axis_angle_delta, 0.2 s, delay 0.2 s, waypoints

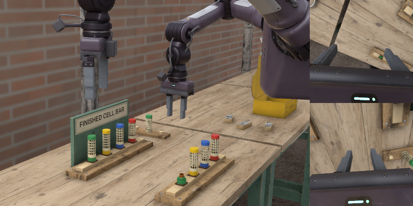R 395 -258 128, 0 0 -100, 89 -45 0, 42. L 538 279 322, 0 0 -100, 0 -100 0, 110. Base. Camera 269 1312 549, 12 -96 -24, -99 -13 2

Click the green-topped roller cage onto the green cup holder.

right position: 6.4 -7.8 -1.1; rotation: -0.97 -0.11 0.20 0.3
left position: 0.0 0.0 0.0
base: 0.0 0.0 0.0
